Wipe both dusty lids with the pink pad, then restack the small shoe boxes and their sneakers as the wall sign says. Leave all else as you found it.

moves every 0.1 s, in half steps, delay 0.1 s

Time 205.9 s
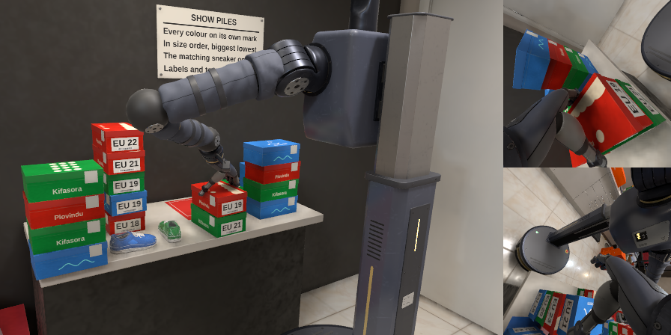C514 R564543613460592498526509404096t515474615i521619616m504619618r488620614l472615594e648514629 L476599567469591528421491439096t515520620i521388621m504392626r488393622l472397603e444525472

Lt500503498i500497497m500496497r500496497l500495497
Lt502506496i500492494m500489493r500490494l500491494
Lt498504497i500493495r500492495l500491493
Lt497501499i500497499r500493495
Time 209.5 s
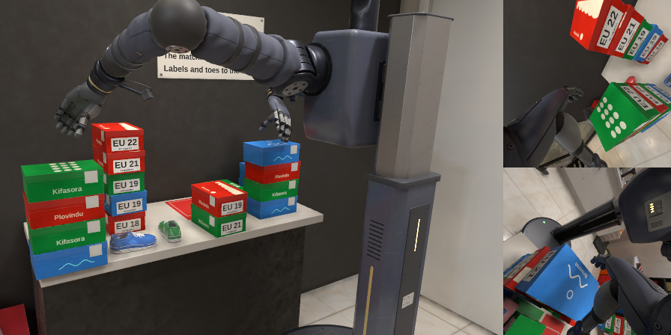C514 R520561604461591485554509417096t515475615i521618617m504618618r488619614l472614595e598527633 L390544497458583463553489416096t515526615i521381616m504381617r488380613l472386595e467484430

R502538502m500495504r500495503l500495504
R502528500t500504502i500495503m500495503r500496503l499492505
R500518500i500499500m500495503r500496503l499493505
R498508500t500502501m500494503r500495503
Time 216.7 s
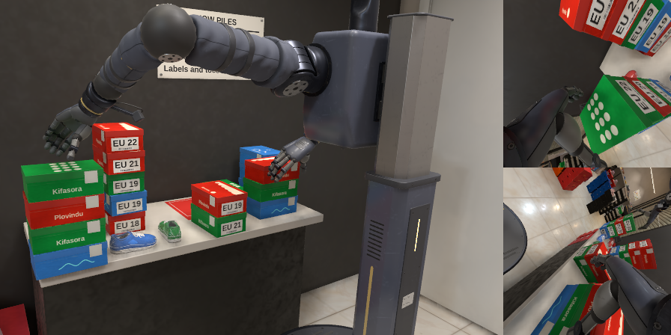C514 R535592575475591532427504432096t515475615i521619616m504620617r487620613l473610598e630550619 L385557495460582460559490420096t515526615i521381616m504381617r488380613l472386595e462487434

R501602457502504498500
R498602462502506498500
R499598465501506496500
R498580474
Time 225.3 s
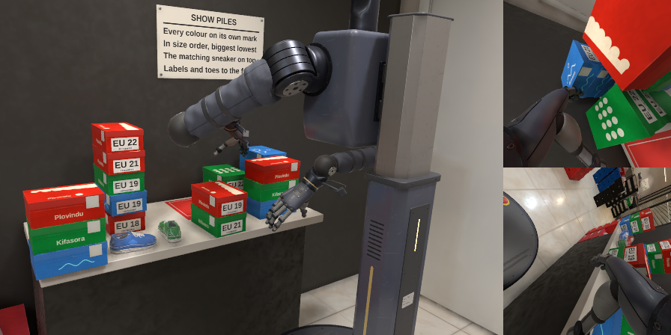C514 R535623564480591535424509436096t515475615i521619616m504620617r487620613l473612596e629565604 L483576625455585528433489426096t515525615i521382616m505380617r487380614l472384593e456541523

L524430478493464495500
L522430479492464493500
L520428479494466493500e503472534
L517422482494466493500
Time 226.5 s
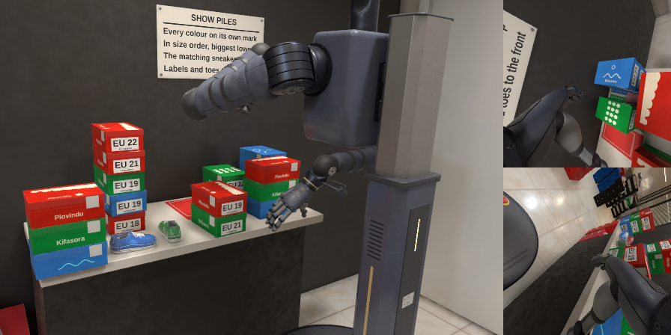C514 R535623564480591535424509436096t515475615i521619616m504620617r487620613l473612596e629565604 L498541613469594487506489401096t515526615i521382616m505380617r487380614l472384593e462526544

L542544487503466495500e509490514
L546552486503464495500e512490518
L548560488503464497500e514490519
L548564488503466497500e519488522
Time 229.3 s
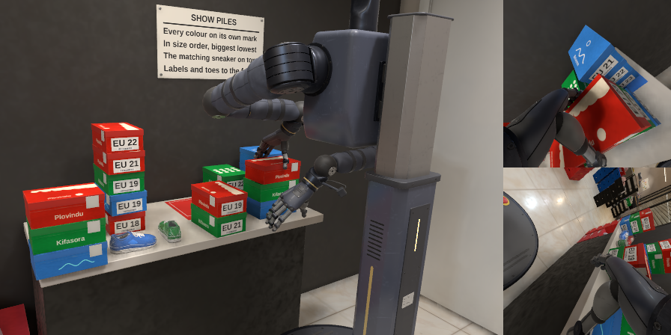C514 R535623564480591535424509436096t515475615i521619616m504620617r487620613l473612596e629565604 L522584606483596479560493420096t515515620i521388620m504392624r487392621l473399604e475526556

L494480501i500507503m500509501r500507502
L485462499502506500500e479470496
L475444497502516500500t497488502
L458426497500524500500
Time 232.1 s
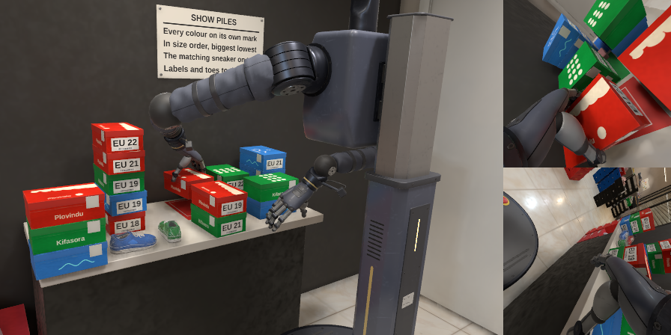C514 R534623564480591535424509436096t515475615i521619616m504620617r487620613l473612596e629565604 L446605610479596516421493439096t516514621i521390621m504393625r488393622l472399604e447532516

L507552503500514502500e522528524
L504526501e511516512
Le502506502
L500496498500500500500
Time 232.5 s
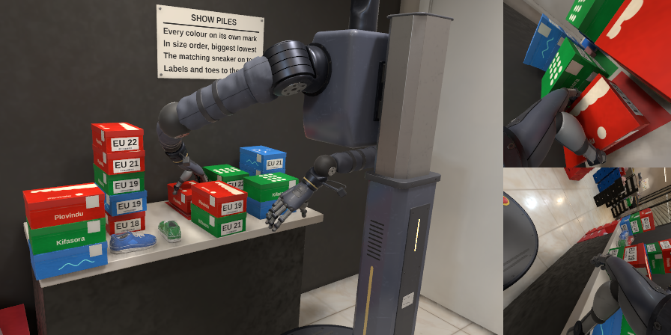C514 R534623564480591535424509436096t515475615i521619616m504620617r487620613l473612596e629565604 L447612610480596518417493444096t516514621i521390621m504393625r488393622l472399604e451536519

hold
L500500500
L500508500
L498518498t497494501i500505502m500508501r500506501
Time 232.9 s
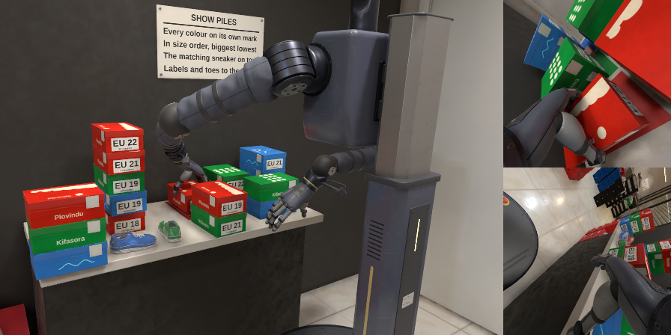C514 R534623564480591535424509436096t515475615i521619616m504620617r487620613l473612596e629565604 L447613610480596518417493444096t516514621i521390621m504393625r488393622l472398604e451536519

L498516500500502500500t499498501i500502501m500503501r500502501l500499500
L500510500t500501500i500499500m500499500r500499500
L502506500t500502499i500498499m500498499r500498499l500499499
Lt499502499i500497498m500497498r500497498l500498499
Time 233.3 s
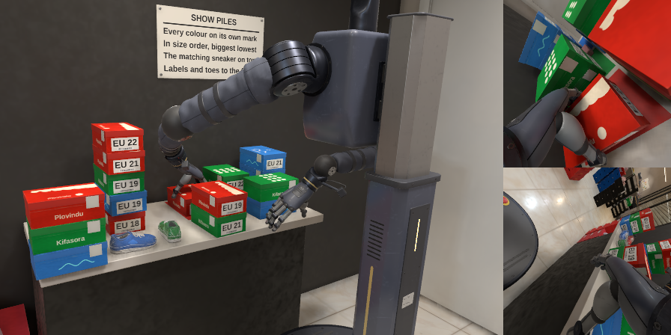C514 R535623564480591535424509436096t515475615i521619616m504620617r487620613l473612596e629565604 L447616610480596518417493445096t516517620i521387619m504390624r488391621l472398603e452538520

L500502498t501503498i500497497m500496497r500497498
Lt500507496i500492494m500490493r500490493l500489492
Li500492495r500492495
L500500500t497504497i500496498r500493495
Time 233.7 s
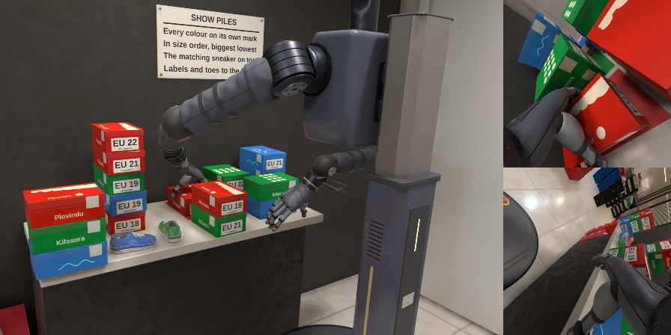C514 R535623564480591535424509436096t515475615i521619616m504620617r487620613l473612596e629565604 L447616610480596518417493445096t516524616i521379614m504381618r488382615l473390598e452538520

L500496500t499502499i500501502m500499499
L500476498
L497450497l499496497e478470482
L492422490e469456470
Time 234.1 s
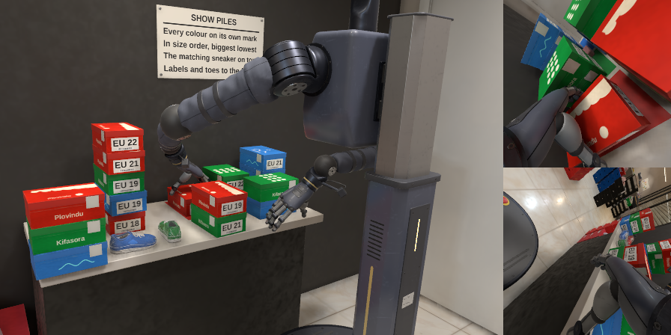C514 R534623564480591535424509436096t515475615i521619616m504620617r487620613l473612596e629565604 L446609609480596518417493445096t515525616i521381616m504381617r488380613l473387596e450535518

L484404481500500502500l499496497e465448460
L478398476e468450456
L478398472500498500500e471450459
L473400469500498502500l500499499e474450456
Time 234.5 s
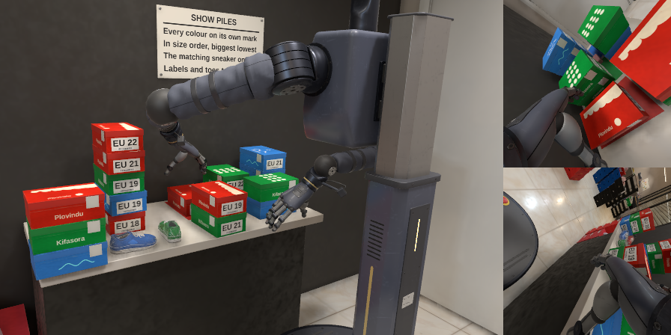C514 R535623564480591535424509436096t515475615i521619616m504620617r487620613l473612596e629565604 L442589604479596518417492444096t515525616i521381616m504381617r488380613l472385594e443524509

L471402467e481454457
L470402466500500502500e484456463
L470402466e488458462
L468404464500500502500e490460463
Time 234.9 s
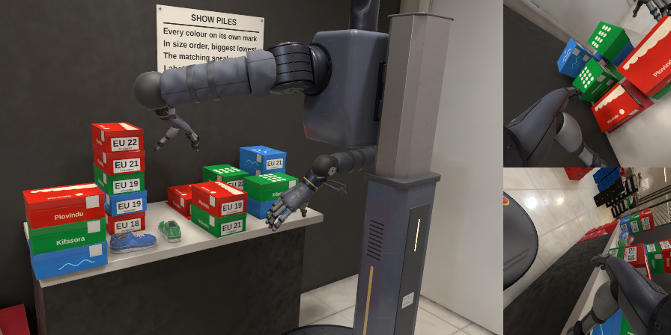C514 R535623564480591535424509436096t515475615i521619616m504620617r487620613l473612596e629565604 L435567597477595519418491444096t515525616i521381616m504381617r488380613l472385594e439514500

L465406462e492460465
L465410459502498502500
L460416455503498503500
L453434451503498503500
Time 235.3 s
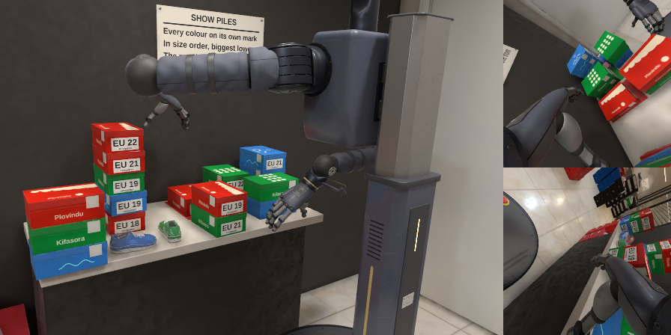C514 R535623564480591535424509436096t515475615i521619616m504620617r487620613l473612596e629565604 L427547587475595520418490443096t515525616i521381616m504381617r488380613l472385594e437506491

L446456448503498503500
L433484443503498503500
L421502437505500505500
L414506435507502505500e506498460
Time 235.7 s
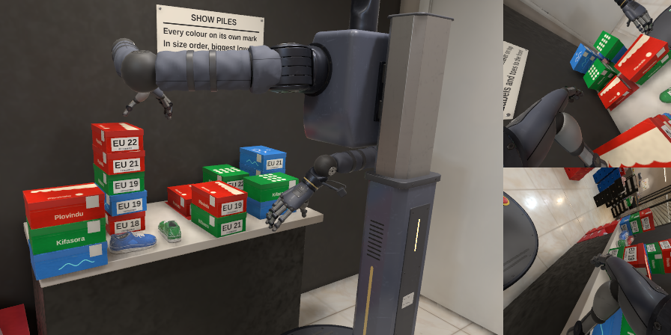C514 R535623564480591535424508436096t515475615i521619616m504620617r487620613l473612596e629565604 L412541575472593523419490442096t515525616i521381616m504381617r488380613l472385594e438505483

L417500438509502504500e502492473
L435494453
L454494467503500503500
L476496485
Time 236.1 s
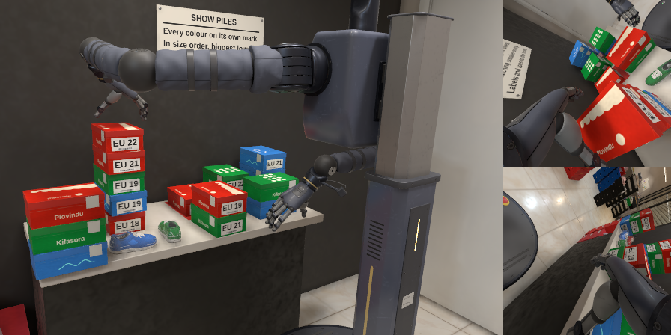C514 R534623564480591535424509436096t515475615i521619616m504620617r487620613l473612596e629565604 L397541564470591528419491443096t515525616i521381616m504381617r488380613l472385594e438504479

L493498495
hold
hold
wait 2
L502522500
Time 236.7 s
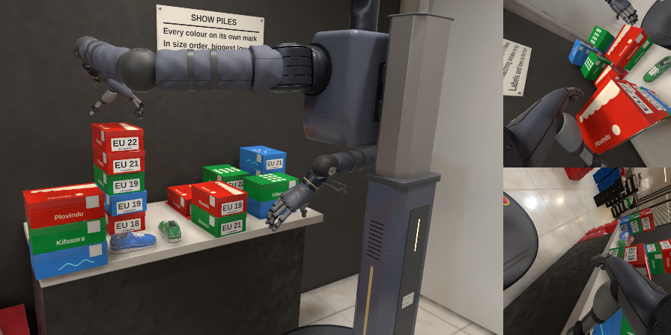C514 R535623564480591535424509436096t515475615i521619616m504620617r487620613l473612596e629565604 L396540563469591528419490442096t515525616i521381616m504381617r488380613l472385594e438504479

L502544500t500498501i500505503m500504503r500504503l500504503
L502546498t500495503m500505504l500505504
L500538500i500505504m500505504r500505503l499505504
L500526500t500496502i500504503m500506503r500505503l499508505
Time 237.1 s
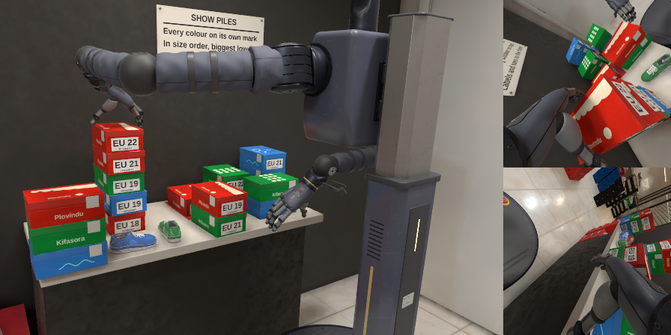C514 R534623564480591535424509436096t515475615i521619616m504620617r487620613l473612596e629565604 L397549563469591528419490442096t515522618i521385619m504385621r488384616l473391599e439507478

L502516500i500506503m500506503r500505503l499507505
L500510498t501501499i500501500m500506503r500504503l500505503
Lt501502498m500505502r500504503l500504502
Lt501502499m500505502r500505502l500503501
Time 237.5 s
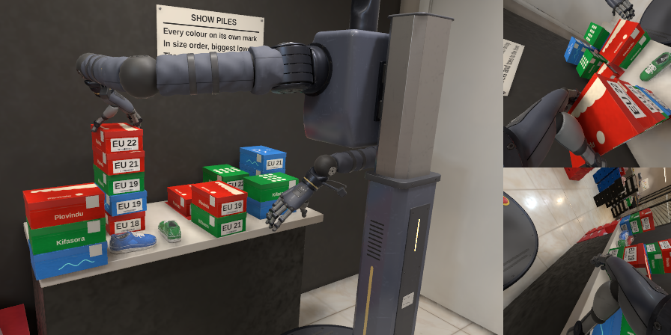C514 R535623564480591535424508436096t515475615i521619616m504620617r487620613l473612596e629565604 L397551563469591529419491442096t514522618i521387620m504392624r488389620l472399604e439507478

L500502500t500501500i500501501m500499500r500505502l500499500
Lt500493503i500505502m500501500l500495497
L500500500500498500500t500486505i500508503m500503500
Lt501482506i500511504m500506501r500503501
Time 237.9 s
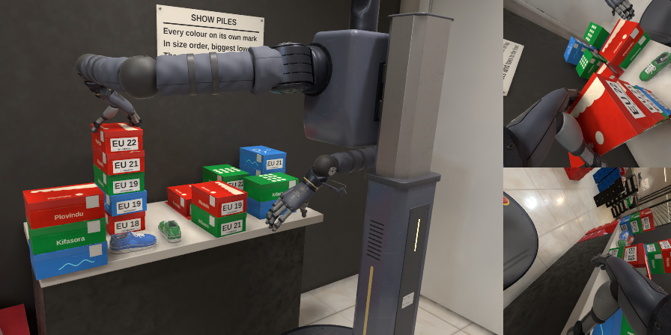C514 R535623564480591535424509436096t515475615i521619616m504620617r487620613l473612596e629565604 L397552563469591528419491442096t515521618i521388620m504393625r488393622l472398603e439507478

Li500509503m500506501r500504501
Lt502488503i500509503m500507501r500505501
L502492502
L505482505r500505501
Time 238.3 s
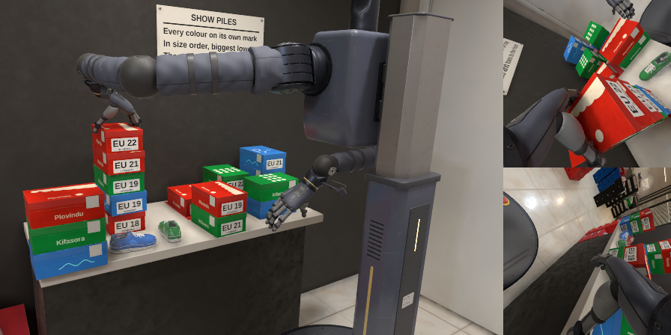C514 R535623564480591535424509436096t515475615i521619616m504620617r487620613l473612596e629565604 L397551563468591528419490442096t515516621i521389621m504393625r488393622l472397602e439507478

L521470520t499490502m500508501r500506501
L541462536t496491502i500509503
L563466554
L575478566t495491501r500506502e497492517
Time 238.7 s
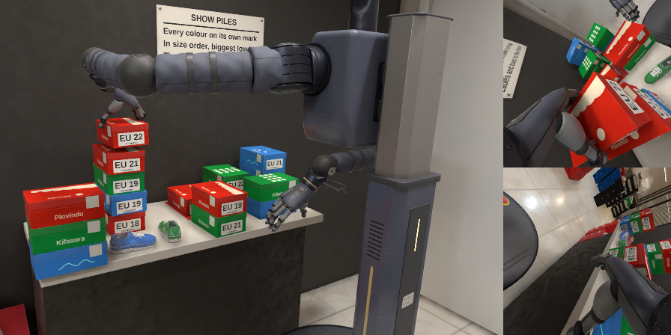C514 R534623564480591535424509436096t515475615i521619616m504620617r487620613l473612596e629565604 L403545569469591528419490442096t518516621i521390621m504393625r488394621l472397602e438506479

L578496569e496496528
L576514568t494491502e497508533
L571536565502502500500e499516533
L564554558e499520535
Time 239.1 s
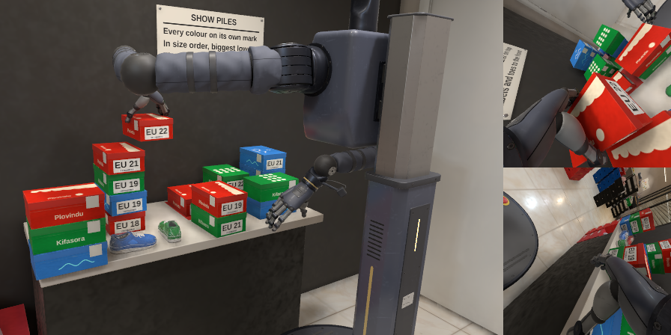C514 R534622564480591535424509436096t515475615i521619616m504620617r487620613l473612596e629565604 L420546584469591528419490442096t515517620i521390621m504393625r488394622l472397602e438507486

L556568549500502500500e501526535
L550578544500502500500e503526532
L548582543
L548584543t497491501i500506502r500505501
